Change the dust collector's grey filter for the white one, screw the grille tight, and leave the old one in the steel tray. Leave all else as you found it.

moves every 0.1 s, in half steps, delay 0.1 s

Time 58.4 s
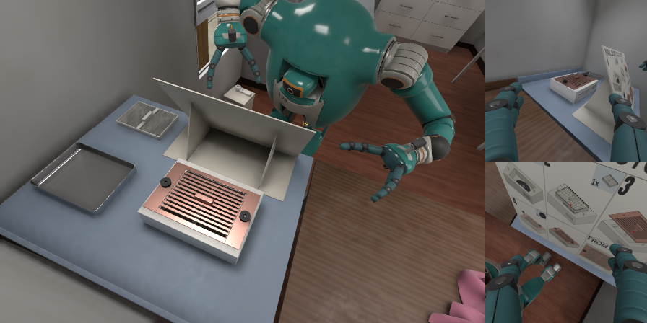C552 R504596398515590459402508482126t500425646i512574647m488574647e459531487 L587608329406508467467491594126t500575645i512426647m488426647e692622401

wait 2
R496496498499504499500
R489490494499510496500
R483486491497514494500
R478480488495520491500
R471476486493526487500e495516521
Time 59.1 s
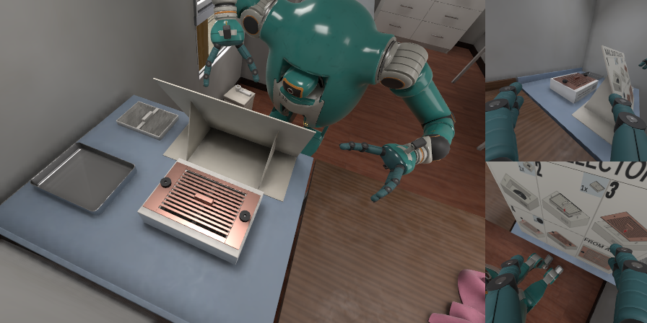C552 R502594396515589456401511490126t500425646i512574647m488574647e459533488 L587608329406508467467491594126t500575645i512426647m488426647e692622401

R464470485493530484500
R459466483493534481500
R454464483492538477500
R451462483491540473500e487536521
R448460483491542470500
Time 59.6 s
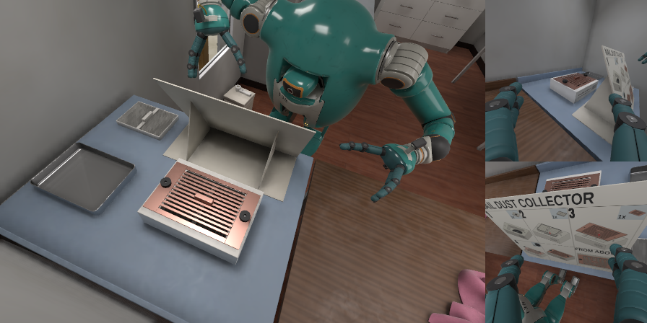C552 R489583391515581444408532523126t500425646i512574647m488574647e455542495 L587608329406507467467491594126t500575645i512426647m488426647e692622401

R447460482491544464500
R447466482494544459500e480552505
R451468480494542456500e479554498
R454470478497542453500e475558488
R457476475500540450500e475556480
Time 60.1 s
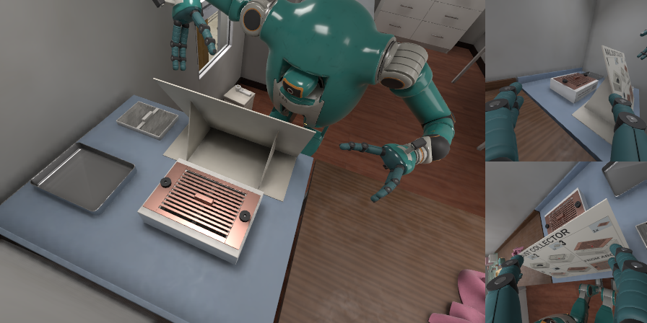C552 R476574387519572433439562549126t500425646i512574647m488574647e451553496 L587608329406507467467491594126t500575645i512426647m488426647e692622401

R465480469503536448500e474556467
R474484464504532446500e476552457
R481488457510528447500e476546443
R491492453514524448500e479538434
R504492446515522449500e482534429
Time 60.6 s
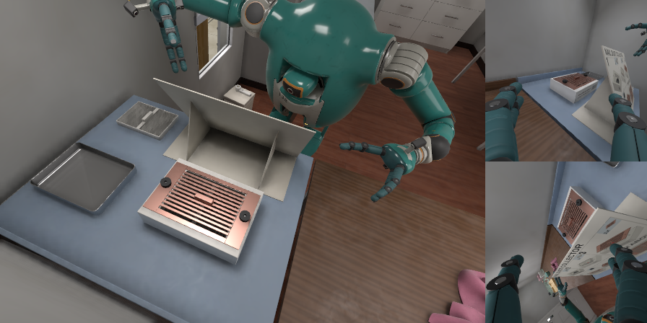C552 R468569377531563428494576564126t500425646i512574647m488574647e444568486 L587608329406508467467491594126t500575645i512426647m488426647e692622401

R514494442520520451500e487526422
R524494441524516455500
R534490440525514462500
R543496440528512465500
R548492443528512471500
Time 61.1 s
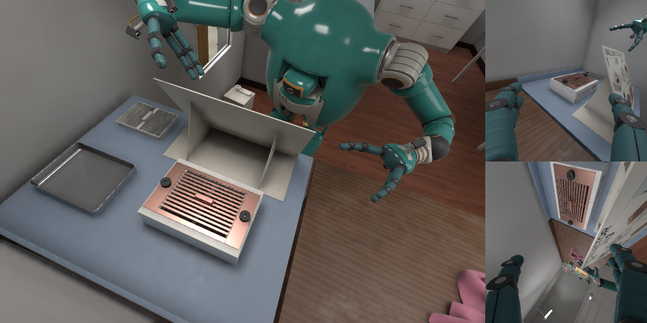C552 R474567361546560435535555576126t500425646i512574647m488574647e441573463 L587608329406508467467491594126t500575645i512426647m488426647e692622401

R551492446530512477500
R555492451529510481500e516470421
R556492455527510485500e519466433
R555490462527512491500e521464438
R552490467526510495500e524466441
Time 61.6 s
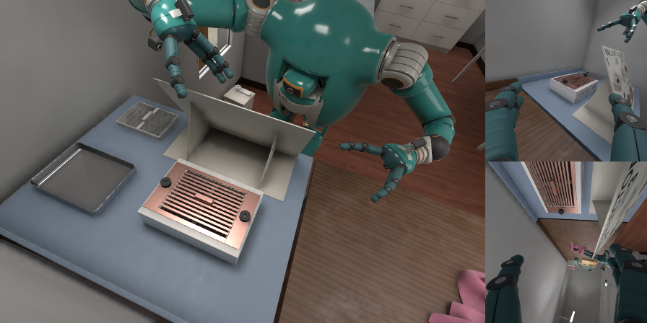C552 R490565347553567448553522582126t500425646i512574647m488574647e445566438 L587608329406508467467491594126t500575645i512426647m488426647e692622401

R547492472521510496500e524466450
R542492474520510498500e524466458
R536494480517510500500
R530496485513508502500
R524496488510506502500
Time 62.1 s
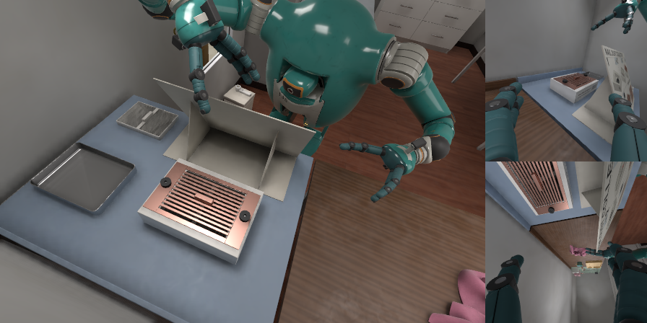C552 R500563341550574456560507580126t500425646i512574647m488574647e451559427 L587608329406508467467491594126t500575645i512426647m488426647e692622401

R519496491508506500500
R511498495506504500500
R506498497
hold
hold
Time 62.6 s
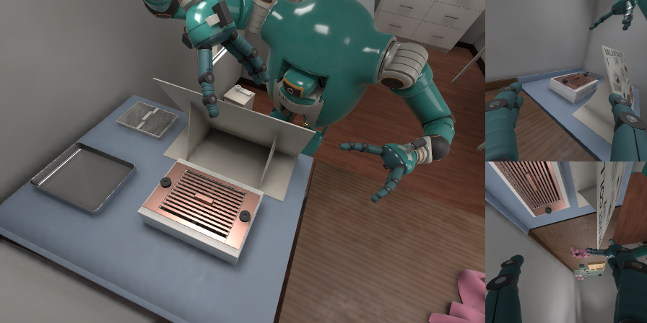C552 R504563339549577458562503578126t500425646i512574647m488574647e454556423 L587608329406508467467491594126t500575645i512426647m488426647e692622401

hold
L487502495502500496500t500492500i500508500m500508500
L471506486503500492500t500488500i500512500m500512500
L447512479505500485500t500489500i500512500m500512500e514454401
L430516473508502479500t500491500i500511500m500511500e489472375
L413518467511502473500t500493500i500511500m500511500e453506360
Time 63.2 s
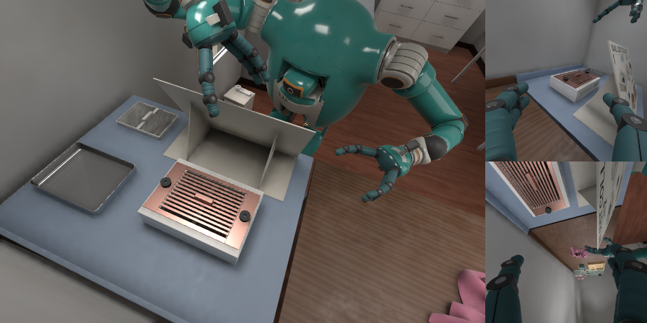C552 R504563339549577458562503578126t500425646i512574647m488574647e454556423 L578610326407517468466491594108t500563646i512438647m488438647e693615381

L405520458511498471500t500494500i500511500m500511500
L404518454509496469500t500494500i500511500m500511500
L411518458511498471500t500494500i500511500m500511500
L427514467509498475500t500493500i500511500m500511500
L447512476506500480500t500492500i500511500m500511500
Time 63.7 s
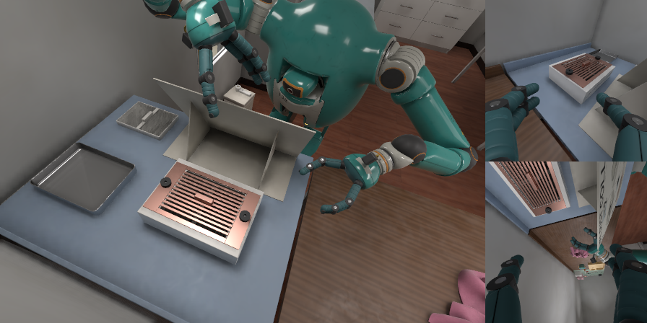C552 R504563339549577458562503578126t500425646i512574647m488574647e454556423 L553615315415543470464492593082t500554646i512454647m488454647e669617346

L466508485503500489500t500491500i500505500m500505500
L483504494503500494500t500491500i500505500m500505500
Lt500491500
Lt500496500i500501500m500501500
Lt500492499i500509499m500509499
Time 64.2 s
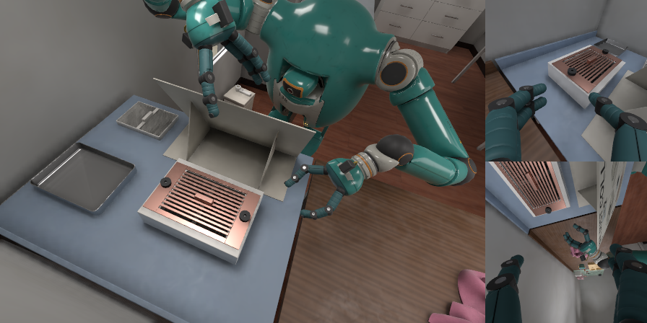C552 R504563339549577458562503578126t500425646i512574647m488574647e454556423 L547617312418550472463492593061t500541646i512463647m488463647e663615341

L500500500t500497500i500501500m500501500
Lt500490498i500507499m500507499
Lt500499500i500497500m500497500 B502496502
Lt500501500i500497500m500497500 B507490506
R496502501 B512483511
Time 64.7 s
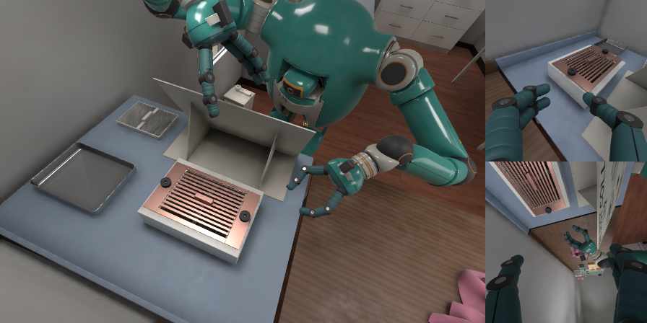C552 R504562339549577458562503578126t500425646i512574647m488574647e453556423 L547617312418550471463492592048t500533645i512468646m488468646e663616341

B516476515
B519471518
B521469520
B522468520
B522468520
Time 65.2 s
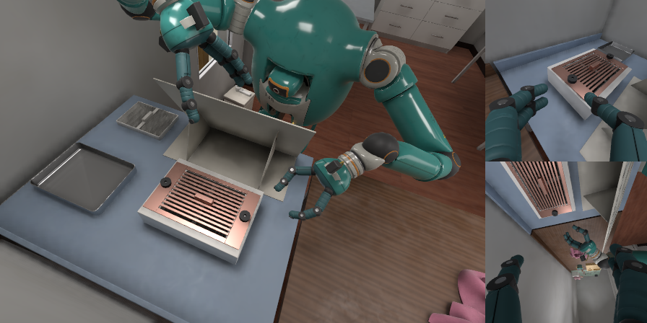C552 R493563334551577461557503582126t500425646i512574647m488574647e435556413 L537617310420550466457492590055t500537645i512464647m488464647e650616347

B521470519
B518474517
B514479514
B510485510
B505492505
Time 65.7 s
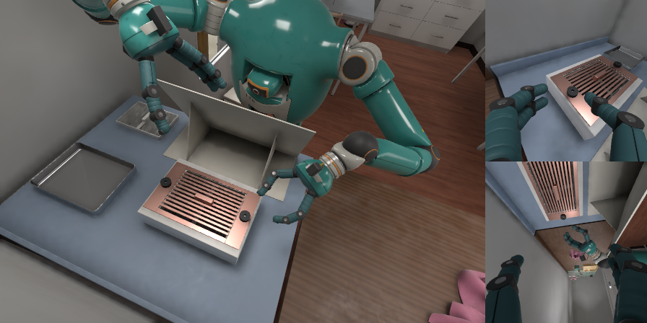C552 R482563328554577465551503586126t500425646i512574647m488574647e421556404 L528617307423550461451492587055t500537645i512464647m488464647e640616351

hold
hold
hold
hold
hold
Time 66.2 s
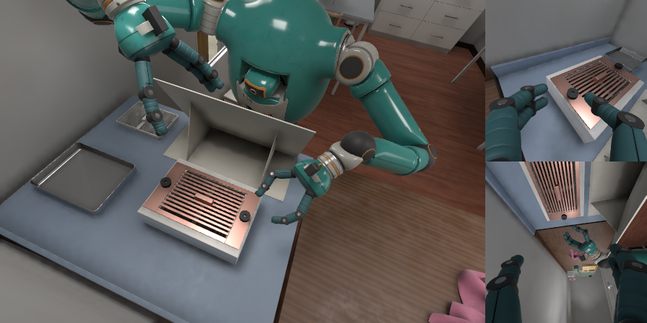C552 R482563327554577465551503586126t500425646i512574647m488574647e421556404 L528617307423550461451492587055t500537645i512464647m488464647e639616351

hold
hold
R500502500
R497516495503502505500
R489554488512506513500
R478600484525510524500
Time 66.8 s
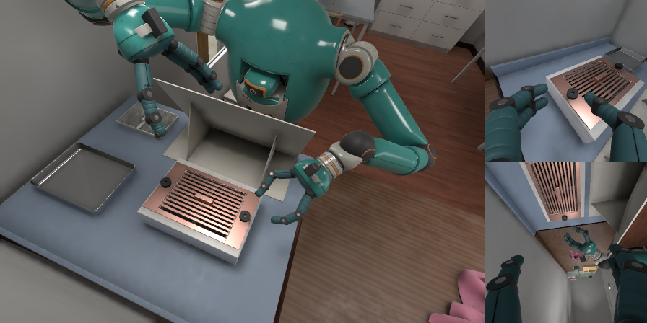C552 R481566327551579466552503585126t500425646i512574647m488574647e421556403 L528617307423550461451492587055t500537645i512464647m488464647e639616351

R466640483533514536500
R454656491537514545500
R445654502536514550500
R444630511531514547500
R452596512522510538500
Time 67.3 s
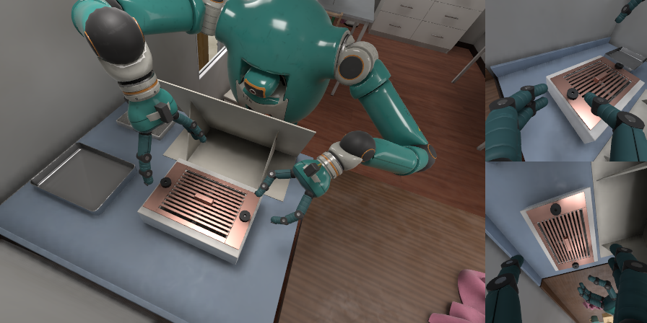C552 R469605326515598491563498578126t500425646i512574647m488574647e428563395 L528617307423550461451492587055t500537645i512464647m488464647e639616351

R468556511513506525500
R487522507507502513500
hold
R502498499500500500500
hold
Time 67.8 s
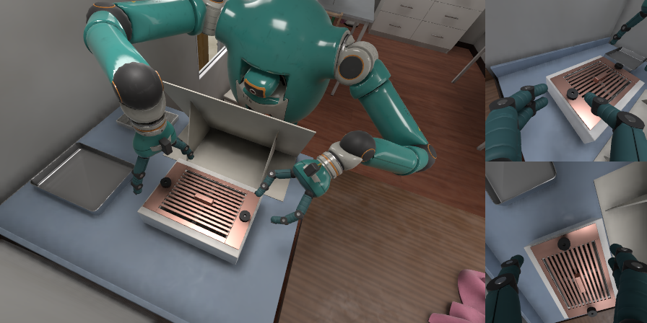C552 R463615328500600500566500575126t500425646i512574647m488574647e429564393 L528617307423550461451492587055t500537645i512464647m488464647e639616351

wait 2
R500500500500506500500t500507500i500493500m500493500 L497500500498504494500
R500500500500512500500t500512500i500488500m500488500 L496500501493508487500
R500502500500518500500t500511500i500489500m500489500 L494500499488514477500
R500504500500526500500t500509499i500490499m500490499 L490502497484520467500
R498506501500534500500t500507500i500489500m500489500 L488502497482524461500
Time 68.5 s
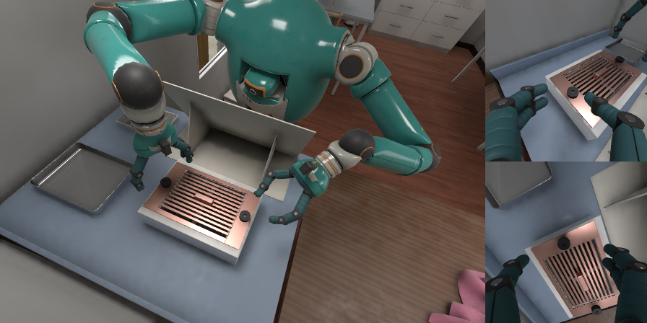C552 R463615328500600500572500570111t500436646i512563647m488563647e429564393 L527617307426556463456501590055t500537645i512464647m488464647e638611347

R498506501500538500500t500506500i500489500m500489500 L487500499482528458500
R500506500500540500500t500506500i500488500m500488500 L487500499484532457500
R500506500500542500500t500507500i500489500m500489500e498494504 L486502498486534461500
R500506500500544500500t500507500i500489500m500489500 L488502497488534462500
R500504500500544500500t500508500i500489500m500489500 L486500498488536462500
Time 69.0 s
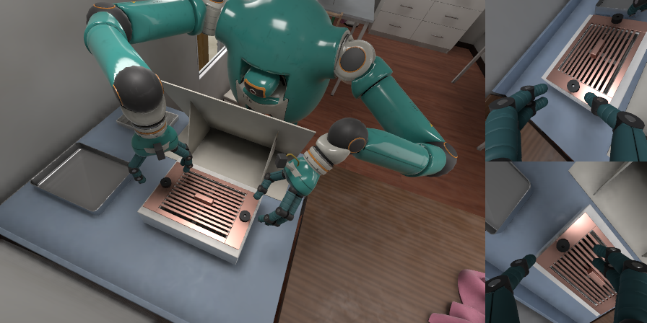C552 R463617328500600500592500540085t500445646i512547647m488547647e429564393 L524618307442576471488527595055t500537645i512464647m488464647e628598334

R500506500500542500500t500508500i500495500m500495500 L486500498490538463500
R497506500500542500500t500509500i500495500m500495500 L486502498493538463500
R498506501500542500500t500509500 L486502498494540465500
R500506500500544500500t500499500i500499500m500499500 L486502498496542466500
R500506500500544500500t500509499i500490499m500490499 L486502498498542467500
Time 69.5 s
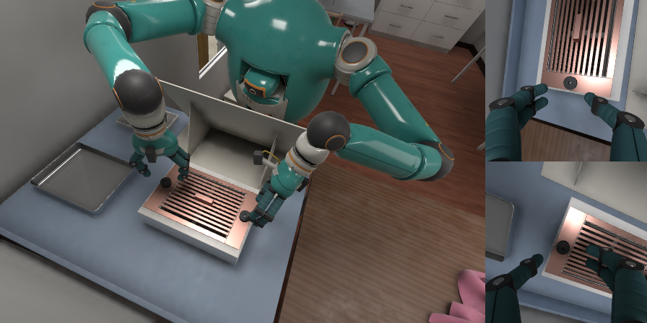C552 R463618328501600500600499500063t500458646i512537647m488537647e429564393 L521619306462591481532532589055t500537645i512464647m488464647e613590325

R500506500500542500500t500503500i500499500m500499500 L484502499501542467500
R500504500500540500500t500510499i500493499m500493499 L486502498502544469500
R500504500498540501500t500501500i500504500m500504500 L485502496503544470500
R500504500498536501500 L486504498506542474500e446462490
R500504500500528500500 L487504499508540477500e454450491
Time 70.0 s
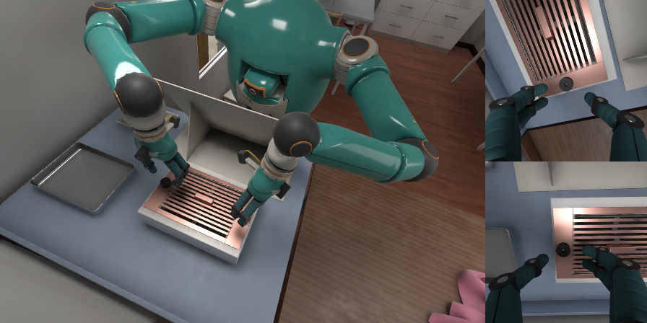C552 R463620328501600500592499461050t500465645i512532646m488532646e429564393 L517620306486599493573515567056t500537645i512464647m488464647e597585321

R500502500500520500500 L492502499506528484500e465466496
R500502500500514500500 L494500499505518489500
R500500500500508500500 L497500500504510495500
L497502500500506497500e494488499
R500500500500502500500 L499500498
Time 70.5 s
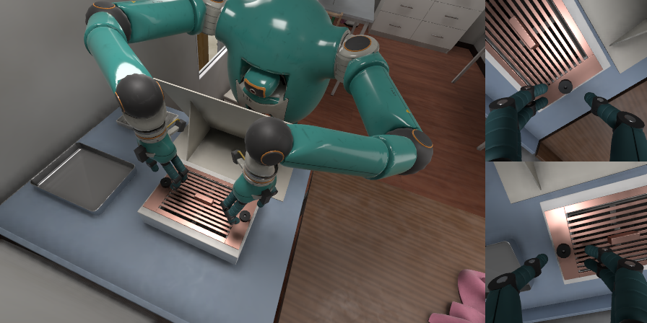C552 R463620328501600499583499444056t500463645i512536646m488536646e429564394 L516620306499600500588500547055t500537645i512464647m488464647e588578320

L500498500500500500500
hold
hold
R498504501t500504500i500496500m500496500 L500506500t500496500i500504500m500504500
R495508503t500505500i500495500m500495500 L500512503t500495500i500505500m500505500
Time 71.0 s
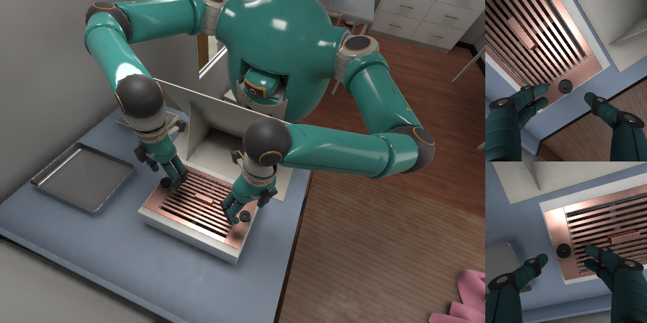C552 R463621328501600499583499444055t500464645i512536646m488536646e428565394 L515621306500600500589500546055t500536646i512465647m488465647e588576320

R494514502t500505500 L500518503t500495500i500505500m500505500
R494516502t500505500i500495500m500495500 L500520503t500495500i500505500m500505500
R496518501t500505500i500495500m500495500 L501520502t500495500i500505500m500505500
R496518501t500505500i500495500m500495500 L500520500t500495500i500505500m500505500
R498518501t500505500i500495500m500495500 L500520500t500495500i500505500m500505500
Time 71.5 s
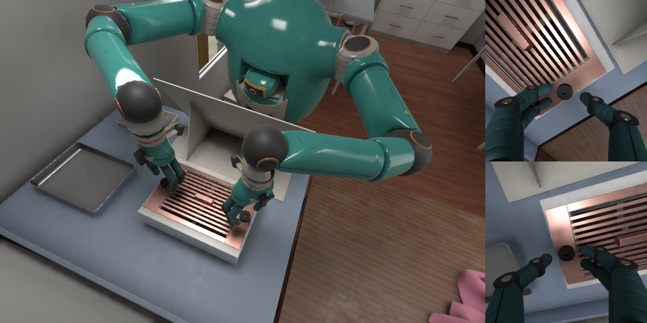C552 R461625328500600499583499444040t500472646i512528646m488528646e427567394 L515626307500600500589500546039t500529646i512472647m488472647e588579320

R500516500t500505500i500495500m500495500 L500518500t500495500i500505500m500505500
R500512500t500505500i500495500m500495500 L500512500t500495500i500505500m500505500
R500508500t500505500i500495500m500495500 L500508500t500495500i500505500m500505500
R500504500501498502500t500505500i500495500m500495500 L500504500500498500500t500495500i500505500m500505500
R500502500501494502500t500505500i500495500m500495500 L500502500500494500500t500495500i500505500m500505500
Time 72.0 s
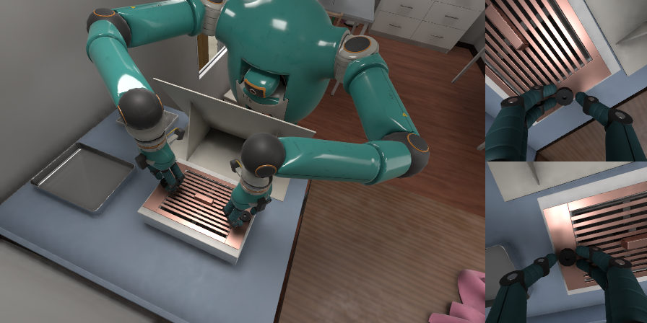C552 R461628328500600500583500444027t500478646i512522646m488522646e427568394 L515629307500600500589500547026t500522646i512479647m488479647e589580320

R502500499500490500500t500505500i500495500m500495500 L500500500500490500500t500495500i500505500m500505500
R500500500502484499500t500501500i500495500m500501500 L500500500500484500500t500498500i500505500m500500499
R500500500502468499500i500495500m500501500 L500500500500468500500t500495498i500503499m500504499
R499500498500452500500t500506498i500497499m500495499 L500500500500452500500t500484493i500511495m500513495
R499500498499438498500t500517493i500489496m500487496 L500500500500438500500t500479490i500515494m500518494
